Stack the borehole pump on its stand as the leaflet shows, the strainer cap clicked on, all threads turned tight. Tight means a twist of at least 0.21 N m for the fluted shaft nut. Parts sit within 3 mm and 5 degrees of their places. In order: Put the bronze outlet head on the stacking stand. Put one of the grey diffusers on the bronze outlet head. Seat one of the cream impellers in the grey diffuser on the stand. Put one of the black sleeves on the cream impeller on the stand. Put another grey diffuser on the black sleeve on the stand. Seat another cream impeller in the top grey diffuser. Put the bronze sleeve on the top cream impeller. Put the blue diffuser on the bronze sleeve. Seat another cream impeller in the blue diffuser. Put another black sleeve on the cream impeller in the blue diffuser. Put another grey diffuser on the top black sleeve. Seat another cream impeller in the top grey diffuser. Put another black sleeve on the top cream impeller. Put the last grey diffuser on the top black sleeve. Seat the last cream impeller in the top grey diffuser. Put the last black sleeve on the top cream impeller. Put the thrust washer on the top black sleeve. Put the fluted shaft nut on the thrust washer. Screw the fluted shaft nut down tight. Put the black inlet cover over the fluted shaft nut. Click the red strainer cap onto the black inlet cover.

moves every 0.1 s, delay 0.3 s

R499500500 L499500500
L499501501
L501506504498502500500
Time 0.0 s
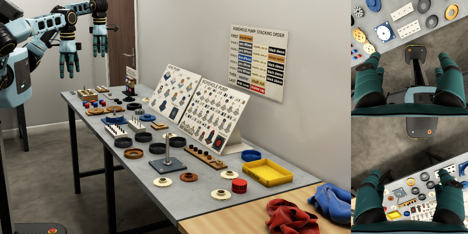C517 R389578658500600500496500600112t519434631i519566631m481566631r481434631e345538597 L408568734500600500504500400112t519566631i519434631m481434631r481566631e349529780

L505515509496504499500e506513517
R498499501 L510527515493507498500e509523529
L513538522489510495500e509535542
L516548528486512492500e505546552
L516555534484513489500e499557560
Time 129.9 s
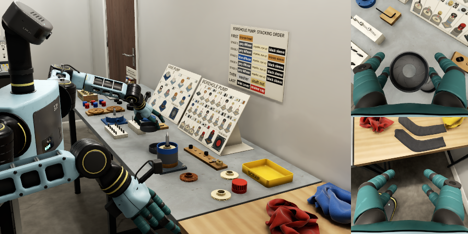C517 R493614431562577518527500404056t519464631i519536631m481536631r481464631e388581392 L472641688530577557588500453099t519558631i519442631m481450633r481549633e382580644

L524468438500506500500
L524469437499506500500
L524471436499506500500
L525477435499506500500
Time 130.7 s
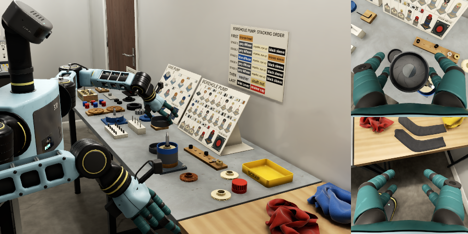C517 R493614430562577518527500404056t519464631i519536631m481536631r481464631e388580392 L488623648537577552582501442099t519558631i519442631m481450633r481549633e396581647

L505503484499502499500
L501502493
hold
hold
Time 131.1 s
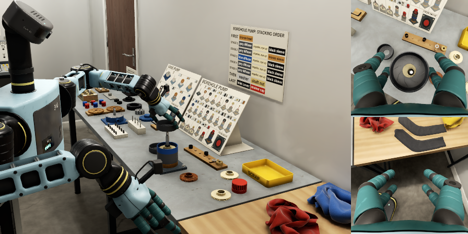C517 R493614430562577518527500404056t519464631i519536631m481536631r481464631e388580392 L492624636539577551579500439099t519558631i519442631m481450633r481549633e405581647

hold
L499509500
L498520500
L498532500
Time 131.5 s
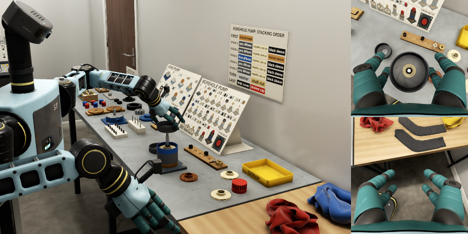C517 R493614430562577518527500404056t519464631i519536631m481536631r481464631e388580392 L492624636540577550579500438099t519558631i519442631m481450633r481549633e405581647

L499538500
L499537500
L498532500
L498524499
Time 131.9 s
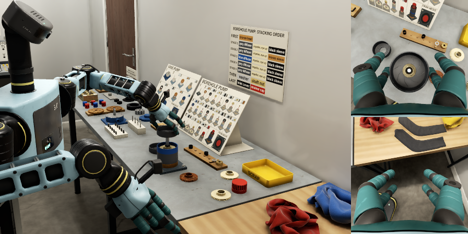C517 R493614430562577518527500404056t519464631i519536631m481536631r481464631e388580392 L492632636540577551579500439099t519558631i519442631m481450633r481549633e405582647

L498517499
hold
L499504500
hold
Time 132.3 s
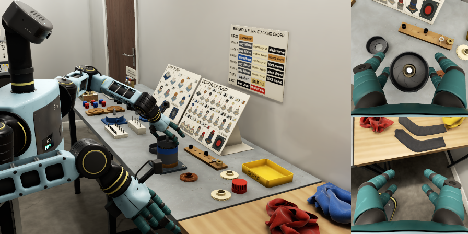C517 R493614430562577518527500404056t519464631i519536631m481536631r481464631e388580392 L492641636540577551579500439099t519558631i519442631m481450633r481549633e407582647

hold
Lm500494500r500506500
Lm500497501r500503501
Lm500498501r500502501
Lm500496500r500504500
L499500500m500491499r500509499
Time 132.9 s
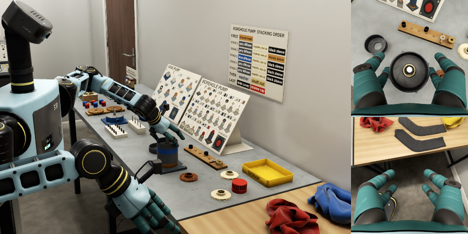C517 R493614430562577518527500404056t519464631i519536631m481536631r481464631e388580392 L492642635540577550579500438099t519558631i519442631m481449633r481551633e407582647

Lm500490498r500510498
Lr500508498
Lm500496498
Lr500502499
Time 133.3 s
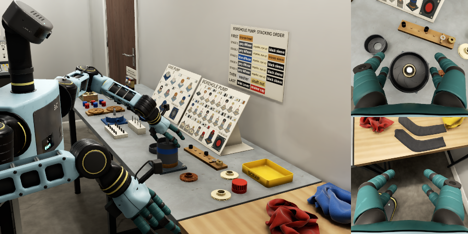C517 R493614430562577518527500404056t519464631i519536631m481536631r481464631e388580392 L492643636540577550579500438099t519558631i519442631m481441633r481559633e407582647

Lr500501499
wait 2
L499487500t500488500i500511500m500511500r500489500
L501474499m500512500
L510460496500503500500t500488500i500511500m500511500r500489500
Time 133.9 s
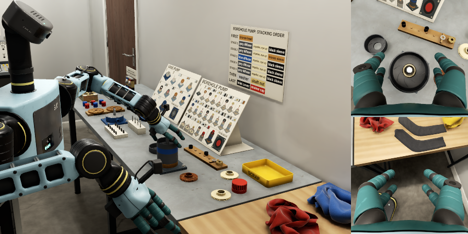C517 R493614430562577518527500404056t519464631i519536631m481536631r481464631e388580392 L492643636540577550579500438099t519558631i519442631m481437631r481563631e407582647

L521454492500507500500t500488500i500511500m500510500r500490500
L536461487500512500500t500490500i500511500m500511500r500490500
L548475483501515500500t500495500m500511500r500490500
L556495480501518500500t500497500i500504500m500510500r500490500
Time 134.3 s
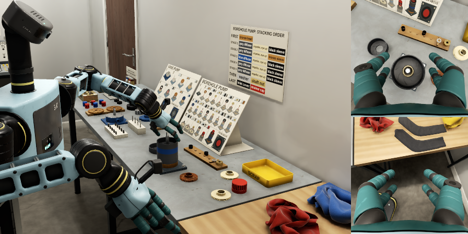C517 R493614430562577518527500404056t519464631i519536631m481536631r481464631e388580392 L495633635541577549577500436073t519544631i519454631m481449632r481550632e407582647

L559512479500519500500t500496500i500505500m500503500r500497500
L558524479500519499500t500485498i500520497m500517498r500482498
L556532479500518499500t500497499i500505499m500505499r500495499e540510486
L554537480500518499500t500504500i500497500m500501500r500499500e538510484
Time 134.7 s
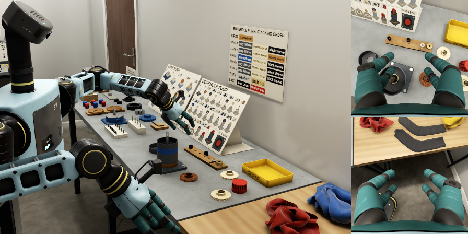C517 R493614430562577518527500404056t519464631i519536631m481536631r481464631e388580392 L514629628549577540563501422056t519535631i519464631m481461632r481540632e419583645

L554538480500518499500e539510481
L553539481500518499500r500503500
L553540481500518498500
L552540481500517498500
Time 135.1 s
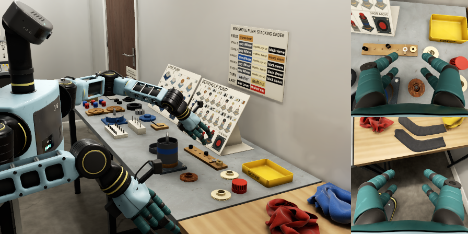C517 R493614430562577518527500404056t519464631i519536631m481536631r481464631e388581392 L532641621556577530547501412054t519536631i519465631m481465631r481536631e432587640

L550539481500517498500
L544534483500515499500
L535528486500512499500
L522518491500508499500
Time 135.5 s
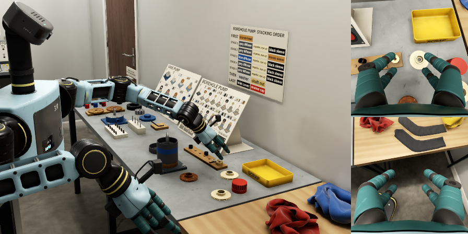C517 R493614430562577518527500404056t519464631i519536631m481536631r481464631e388581392 L547652616560577520532500405056t519537631i519464631m481464631r481536631e444591631

L511510496
hold
hold
hold
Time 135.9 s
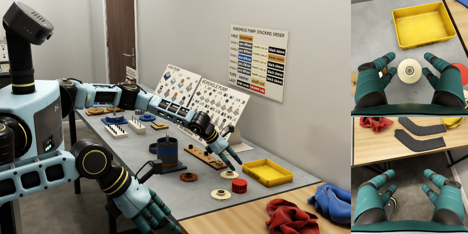C517 R493614430562577518527500404056t519464631i519536631m481536631r481464631e388581392 L557659612562577514521500402056t519537631i519464631m481464631r481536631e451595624

hold
L497506500500503499500
L496512500500506499500
L495516500500507500500
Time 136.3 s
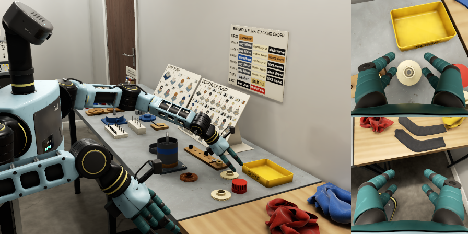C517 R493614430562577518527500404056t519464631i519536631m481536631r481464631e388581392 L557659612562577513521500402056t519537631i519464631m481464631r481536631e451595624

L495517501500507500500
L496515500
L498513500
hold
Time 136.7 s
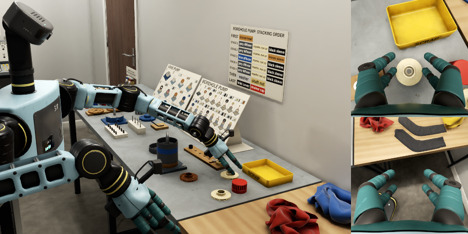C517 R493614430562577518527500404056t519464631i519536631m481536631r481464631e388581392 L556663612563577509515500401056t519537631i519464631m481464631r481536631e450597624

L499504500
hold
hold
Lr500501500
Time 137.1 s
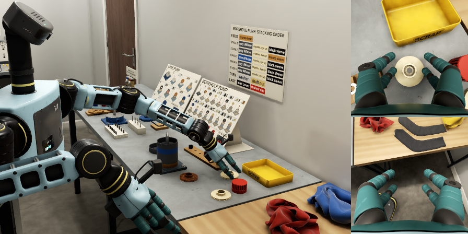C517 R493614430562577518527500404056t519464631i519536631m481536631r481464631e388581392 L556666612564577508512500401056t519537631i519464631m481464631r481536631e450598624

Lm500500499
Lt500494500i500506500m500506500r500494500
L499499500t500497500i500504500m500504500r500496500
L499496500t500488498i500519496m500519497r500480497
Lt500477494i500534488m500536489r500464489
Lt500470489i500543479m500546479r500454479
Lt500479492i500531484
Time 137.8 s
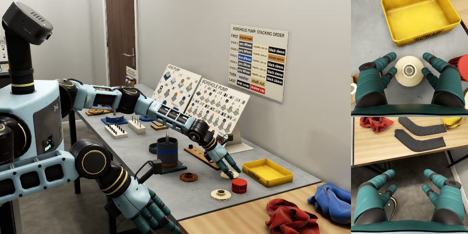C517 R493614430562577518527500404056t519464631i519536631m481536631r481464631e388581392 L556666612564577508512500401045t519531631i519470631m481467631r481533631e450598624

Lt500513505i500480508m500508500r500492500
Lm500510500r500491500
L499498500m500512500r500490500
L499492500m500513499r500488499
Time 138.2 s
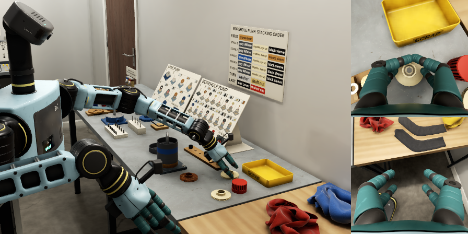C517 R493614430562577518527500404056t519464631i519536631m481536631r481464631e388581392 L556666612564577508512500401000t519512626i519498621m481467631r481533631e450598624

L498483501m500514498r500486498
L492473503m500515498r500485498
L484464505500501500500m500516497r500483497
L471459510500502500500m500518497r500482497
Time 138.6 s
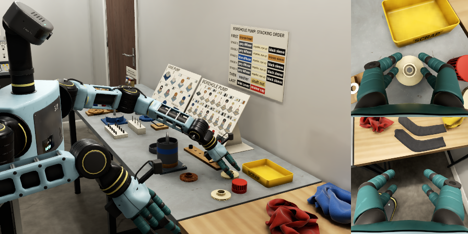C517 R493614430562577518527500404056t519464631i519536631m481536631r481464631e388581392 L556665612564577508512500401033t519525631i519476631m481467632r481533632e450597625

L459458514500503500500m500519495r500481496
L450458517500504500500m500520495r500479495
L446459518500504500500m500522494r500478495
L444460519500504501500m500523494r500476494
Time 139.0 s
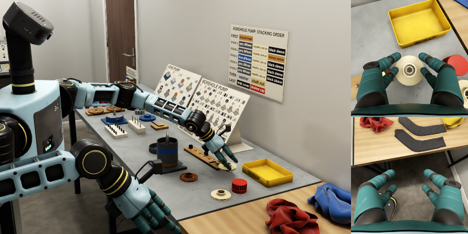C517 R493614430562577518527500404056t519464631i519536631m481536631r481464631e388581392 L550654614564577507511500401034t519526631i519475631m481467633r481533632e442592633

L444460519500504501500m500524494r500475494
L443461519500504501500m500525493r500474493
L442462519499504500500m500527492r500472492
L442463519499504501500m500528492r500471492
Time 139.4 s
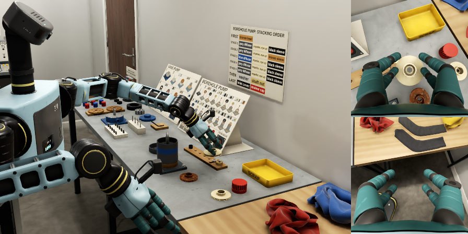C517 R493614430562577518527500404056t519464631i519536631m481536631r481464631e388581392 L534641619564576505507500400034t519526631i519475631m481467632r481533632e425586643

L441465520499504501500m500529491r500470491
L441471520500504501500m500530490r500469490e436494501
L441480520500504500500m500531489r500468489e436497496
L447492518500504500500m500532489r500466489e441500493
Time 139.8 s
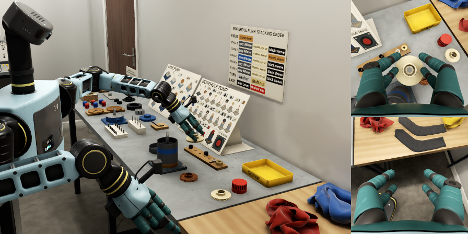C517 R493614430562577518527500404056t519464631i519536631m481536631r481464631e388581392 L516629626565576502503500400034t519526631i519475631m481467632r481533632e405582647

L456501514m500533488r500465488
L470505509499502501500m500535487r500464487
Lm500536486r500463486
Lr500462485
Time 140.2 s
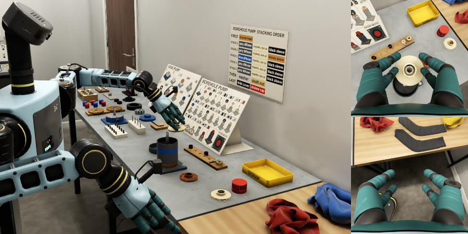C517 R493614430562577518527500404056t519464631i519536631m481536631r481464631e388581392 L497623632565576499499500400034t519526631i519475631m481467632r481533632e386581645

Lm500538485r500461485
Lr500460483
Lm500539484r500459483
Lm500540484
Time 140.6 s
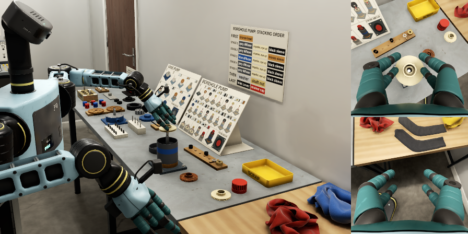C517 R493614430562577518527500404056t519464631i519536631m481536631r481464631e388580392 L493624633564577498498500400034t519526631i519475631m481467632r481533632e382581644

Lm500541483r500458482
L499503500r500457482
L499508501m500542483r500456482
L498513501m500543482r500456481
L498516500m500544482r500455481
L498517500m500544481
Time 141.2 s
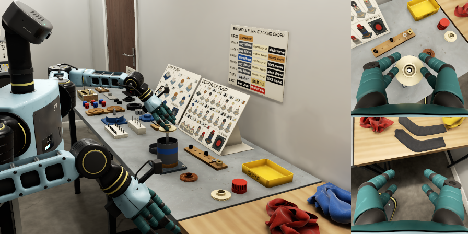C517 R493614430562577518527500404056t519464631i519536631m481536631r481464631e388580392 L493625634564577498498500400034t519526631i519475631m481467632r481533632e382581644

L499516500m500545481
L499517500
L499518500
L499518500
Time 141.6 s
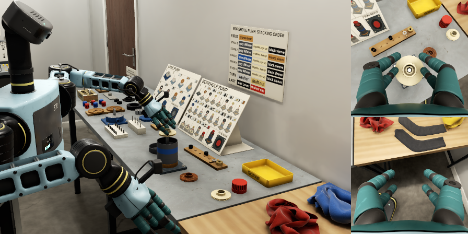C517 R493614430562577518527500404056t519464631i519536631m481536631r481464631e388580392 L493631634564577498498500400034t519526631i519475631m481467632r481533632e382580644

L499516500
L499511500
L499507500
hold
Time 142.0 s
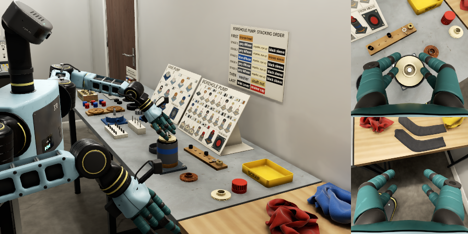C517 R493614430562577518527500404056t519464631i519536631m481536631r481464631e388580392 L493636634564577498498500400034t519526631i519475631m481467632r481533632e383580645

hold
hold
hold
Lm500499500r500501500
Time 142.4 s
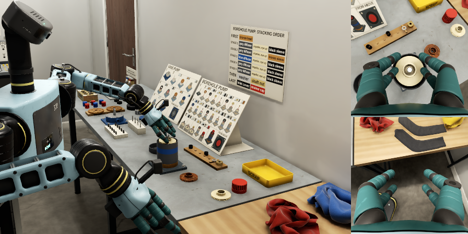C517 R493614430562577518527500404056t519464631i519536631m481536631r481464631e388580392 L493638634564577498498500400034t519526631i519475631m481467632r481533632e383580645

Lm500492500r500508500
Lm500489500r500511500
Lm500491499r500509499
Lm500497499r500502499
Lm500499499r500501499
Lm500500499r500499499
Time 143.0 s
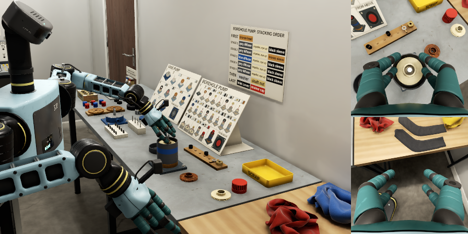C517 R493614430562577518527500404056t519464631i519536631m481536631r481464631e388580392 L493638634564577498498500400034t519526631i519475631m481463632r481537632e383580645

Lm500502500r500498500
hold
Lr500499500
Lm500500501
Lm500499500r500501500
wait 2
L501488501t500496501i500503501m500512500r500488500
L504476503
L516468509500498500500t500497500m500512499r500488499
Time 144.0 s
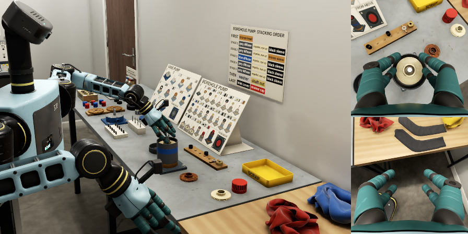C517 R493614430562577518527500404056t519464631i519536631m481536631r481464631e388580392 L493638634564577498498500400034t519526631i519475631m481463631r481537631e383580645

L528470516500496500500t500495499i500507499m500505499r500495499e524506506
L540487522500494500500t500500499i500500499m500505500r500496500
L547507526501492499500t500501500m500503500
L550524527501491499500
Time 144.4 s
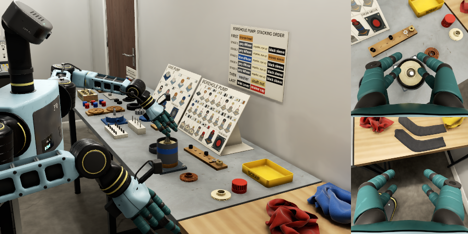C517 R492614430562577518527500404056t519464631i519536631m481536631r481464631e388580392 L497630636564577499499500400026t519521631i519479631m481475631r481525631e386580646

L549534527501491499500i500499500
L548539526501492499500
L546542526501492499500
L545544525501492500500
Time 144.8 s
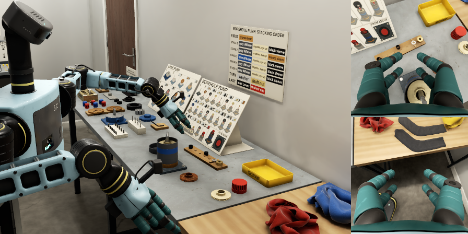C517 R493614430562577518527500404056t519464631i519536631m481536631r481464631e388580392 L515636646564577505509499400028t519522631i519478631m481478631r481522631e402582647

L543543525501492500500
L538538522501493499500
L531530518501495499500
L519519511501496499500
